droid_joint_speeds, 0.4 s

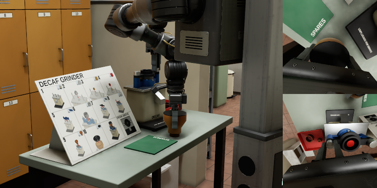R joints 103 13 -111 94 -71 11 149, 534 -108 237, 0 0 -100, -37 93 0, 24. L joints 82 -11 -122 108 -62 -17 -105, 314 -12 58, 0 0 -100, 73 -68 0, 91. Torso joints 793. Base. Camera -813 1095 510, 75 -62 -21, -64 -77 0

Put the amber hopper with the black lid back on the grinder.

[0.00, 0.00, 0.00, 0.01, 0.00, 0.00, 0.00, 0.65, 0.00, 0.00, 0.00, 0.00, 0.00, 0.00, 0.00, 0.22, 0.000, 0.000, 0.000, 0.000]
